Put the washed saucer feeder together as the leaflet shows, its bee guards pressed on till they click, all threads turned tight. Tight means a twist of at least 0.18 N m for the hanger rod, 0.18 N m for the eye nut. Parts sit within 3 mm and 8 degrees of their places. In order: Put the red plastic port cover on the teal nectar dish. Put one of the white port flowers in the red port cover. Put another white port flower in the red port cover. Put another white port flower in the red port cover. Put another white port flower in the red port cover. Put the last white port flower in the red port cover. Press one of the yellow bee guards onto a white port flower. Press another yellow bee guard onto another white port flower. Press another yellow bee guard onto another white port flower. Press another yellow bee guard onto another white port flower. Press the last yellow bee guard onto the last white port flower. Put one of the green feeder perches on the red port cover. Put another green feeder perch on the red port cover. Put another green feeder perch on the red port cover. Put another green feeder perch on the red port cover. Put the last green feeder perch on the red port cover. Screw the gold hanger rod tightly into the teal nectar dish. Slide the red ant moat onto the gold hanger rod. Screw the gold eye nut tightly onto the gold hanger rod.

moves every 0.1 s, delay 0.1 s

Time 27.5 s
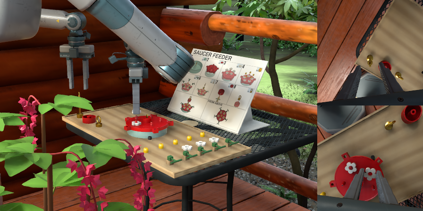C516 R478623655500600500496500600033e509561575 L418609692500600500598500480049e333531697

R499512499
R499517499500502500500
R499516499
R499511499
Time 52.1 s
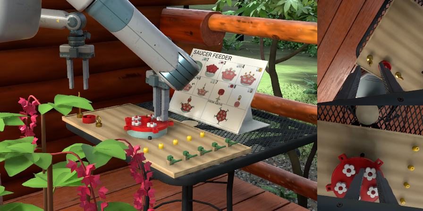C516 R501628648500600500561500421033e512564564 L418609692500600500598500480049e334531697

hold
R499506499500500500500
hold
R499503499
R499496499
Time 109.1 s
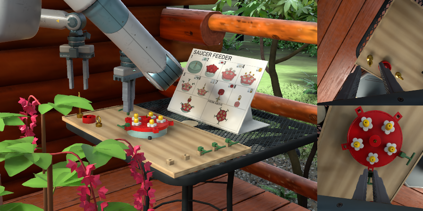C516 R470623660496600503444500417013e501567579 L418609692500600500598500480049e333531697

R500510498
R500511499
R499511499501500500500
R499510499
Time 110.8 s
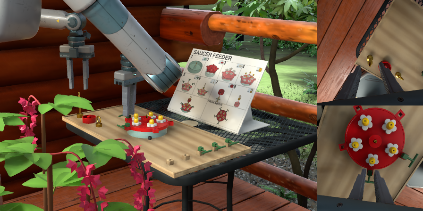C516 R470626660495600503444500417022e501568577 L418609692500600500598500480049e333531697

R518473479500477499503
R527485469500465499500
R534496461499457498504
R537502457499452498500
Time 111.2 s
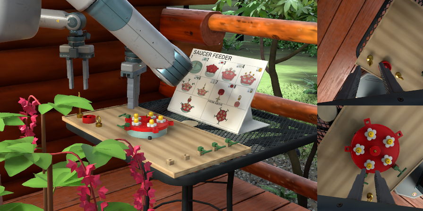C516 R476618653496600502470501405026e508563574 L418609692500600500598499480049e333531697

R538503456500451498500
R538504456500450498500
R538504456500450498503
R538504456499450498500
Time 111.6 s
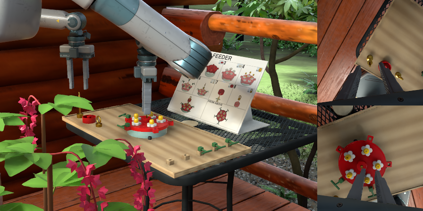C516 R490619639498600501526501404029e520555561 L418609692500600500598500480049e333531697

R538504456499451499500
R538504456500450499500
R538504456500450499500
R538504457500450500500
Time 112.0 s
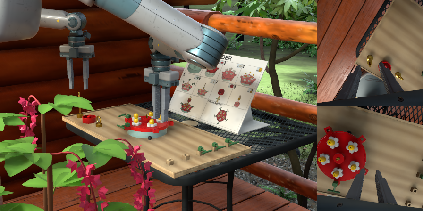C516 R503621624500600500575500434029e529545546 L418609692500600500598500480049e333531697

R537504457500450500500
R538504457500450500500
R537504456499450500500
R537503457499450500500
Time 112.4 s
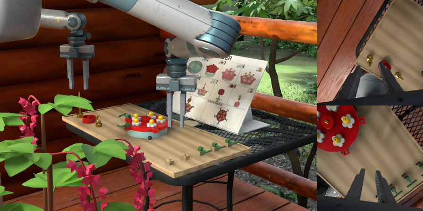C516 R516623610500600500599500486029e535535532 L418609692500600500598500480049e333531697

R536503457499451500500
R536503458500452500500
R531505463500458500500
R523508472500468500500
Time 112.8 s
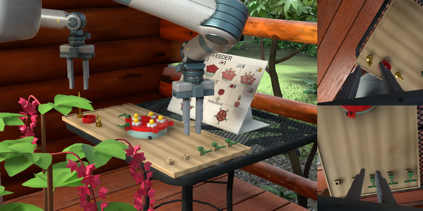C516 R528624596501600500591500541029e537526519 L418609692500600500598500480049e333531697

R514508483500480500500
hold
hold
hold
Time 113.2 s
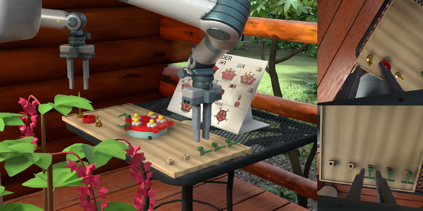C516 R534627590500600500579500561029e537522514 L418609692500600500598500480049e333531697

hold
R499499499
hold
hold
R498499500
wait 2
R498508500
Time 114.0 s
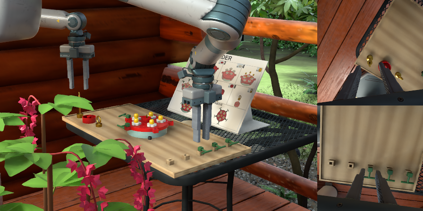C516 R533627590500600500579500561029e537522514 L418609692500600500598500480049e334531697

R498517500
R498523500
R499521500
R499514500
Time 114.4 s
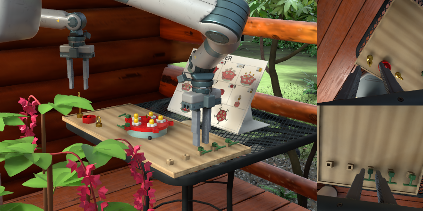C516 R533633590500600500579500561029e536525516 L418609692500600500598500480049e334531697

hold
hold
hold
R499499500500500500471
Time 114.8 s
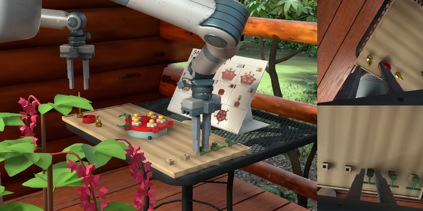C516 R533636590500600500579500561029e536526516 L418609692500600500598500480049e334531697

hold
hold
hold
R498497500
R498488500
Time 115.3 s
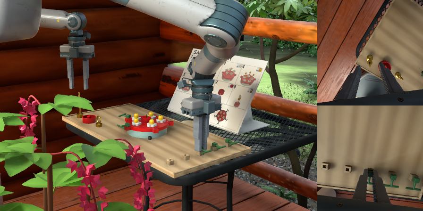C516 R533636591500600500579500561013e536526516 L418609692500600500598500480049e334531697

R496477502e504489500
R486471512500503500500
R474471524499506499500
R463479535498508499500
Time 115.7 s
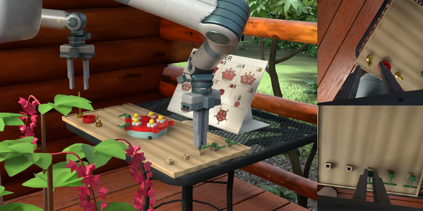C516 R532630592500600500579500561013e537524516 L418609692500600500598500480049e333531697

R458486542498510499500
R455491545498510499500
R454492546498511499500
R454492545499511499500
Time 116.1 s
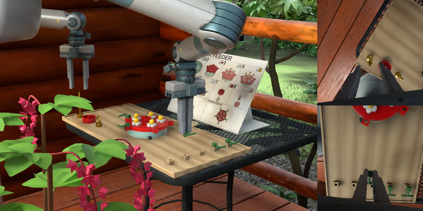C516 R519625604501600498585500552013e537530527 L418609692500600500598500480049e333531697

R454493544499511499500
R459494539499509499500
R466494533499507499500
R474495525499506499500e491510535
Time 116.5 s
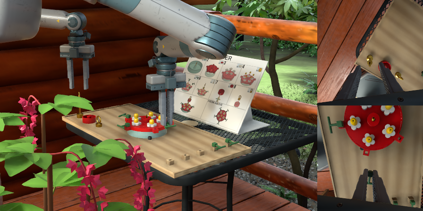C516 R504623619502600496591500541013e533539544 L418609692500600500598500480049e334531697

R480497518
R487501511500503500500
R492503506
R497504502
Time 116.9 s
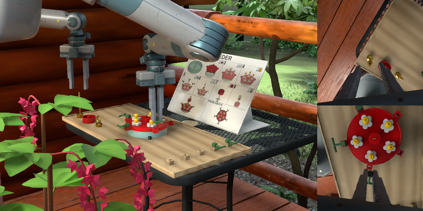C516 R497622627502600495593500536013e530542554 L418609692500600500598500480049e334531697

R498502500
hold
hold
hold
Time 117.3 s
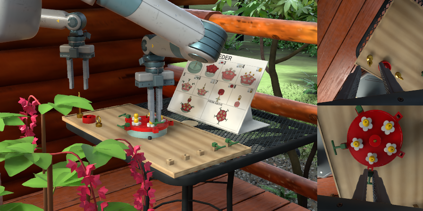C516 R496623627502600495594500535013e530543554 L418609692500600500598500480049e333531697

R499503499
R499508499499501499500
R499511499
R499511500
R499509500
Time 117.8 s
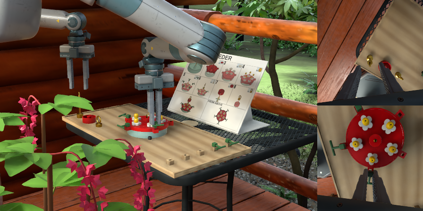C516 R496626627503600494594500534013e529544554 L418609692500600500598500480049e333531697

R499507500
R499506499
R499505499
hold
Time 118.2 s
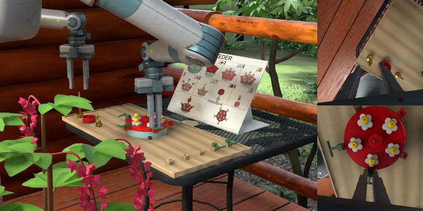C516 R496629627503600494594500534013e528545555 L418609692500600500598500480049e333531697

hold
R499499499
hold
hold
R499499499
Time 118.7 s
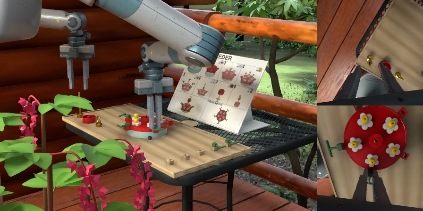C516 R496629627503600494594500534013e528545555 L418609692500600500598500480049e333531697

R499499499500500500510
R499499499500500500509
hold
hold
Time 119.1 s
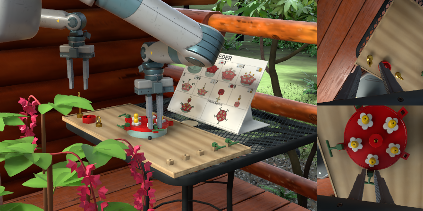C516 R496629627503600494594500534022e528545554 L418609692500600500598500480049e333531697

R499493500
R499483500
R502470498
R508460495500499500500
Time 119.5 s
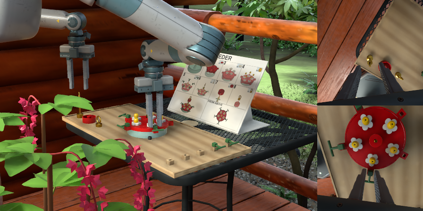C516 R496626627503600494594500534022e529545555 L418609692500600500598500480049e333531697

R519464488501496500503
R534480481501494501500
R546497474501492501500
R553507471501491501500
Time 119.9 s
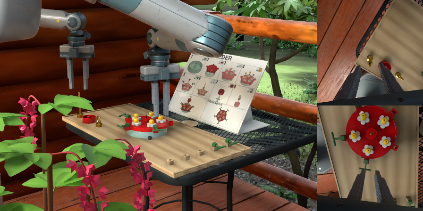C516 R503617623503600495592499539025e533538550 L418609692500600500598500480049e333531697

R554510469502490501500
R554511469502490501500
R554511469502490501503
R555511470502490501500
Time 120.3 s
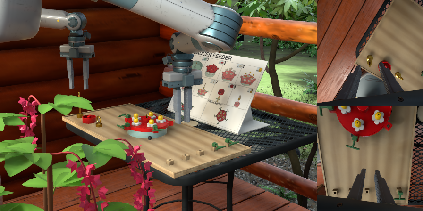C516 R522620613501600497587500549026e536532536 L418609692500600500598500480049e333531697

R553510470502490500500
R550509472502491500500
R541509477501492500500
R529511484
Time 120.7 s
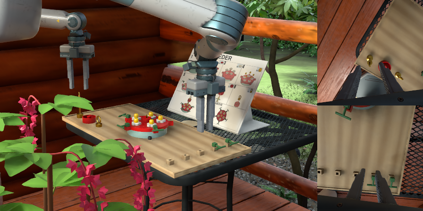C516 R540624604500600499581500558028e538526525 L418609692500600500598500480049e333531697

R516510490500497500500
hold
hold
hold
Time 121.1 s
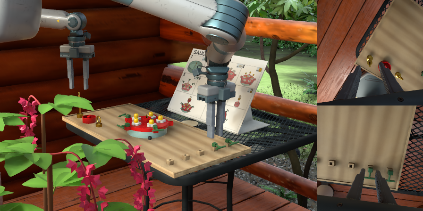C516 R546627600500600499579500561028e538526523 L418609692500600500598500480049e333531697

R499499500
hold
R499500500
R499508500501500500500
R499516501501499500500
R498521500
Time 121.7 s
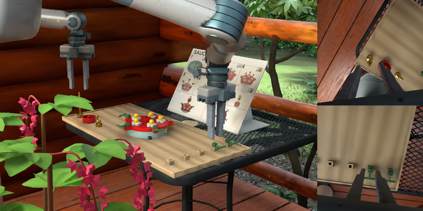C516 R546629600500600500579500561028e537526523 L418609692500600500598500480049e333531697

R499520500
R499513500
R499506500500500499472
hold
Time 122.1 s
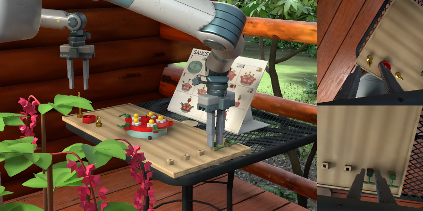C516 R546635601500600500578500562026e536529525 L418609692500600500598500480049e333531697

hold
hold
R499497500
R499487500
R497475502500498500500
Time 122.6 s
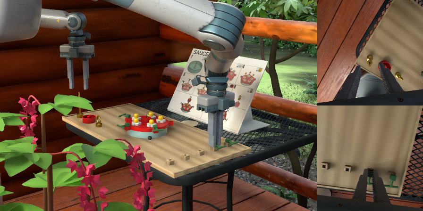C516 R546636601501600500578500562013e536530525 L418609692500600500598500480049e333531697

R489469512500489500500
R480471525500477500500e504494517
R469480538500464499500e503502532
R464487548499456499500
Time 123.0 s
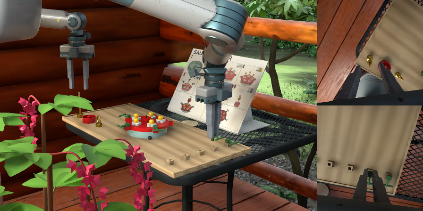C516 R543627604501600500571499570013e537527525 L418609692500600500598500480049e333531697

R461492552499453499500
R460493553499452499500
R459494552500451499500
R459494552500451499500
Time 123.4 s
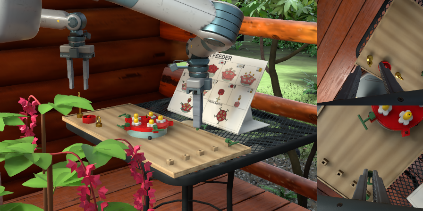C516 R531624620502600500527500596013e537530540 L418609692500600500598500480049e334531697

R459494553500451499500
R460494553500451498500
R460494554501451498500
R460494553501451498500
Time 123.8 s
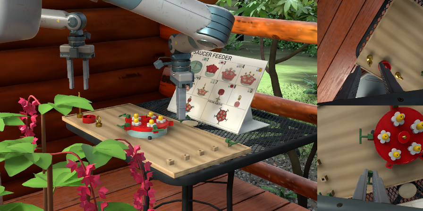C516 R518623638503600501470500595013e534533557 L418609692500600500598500480049e334531697

R459494553501452499500
R460494552501452499500
R463494547501457499500
R468495540501462499500
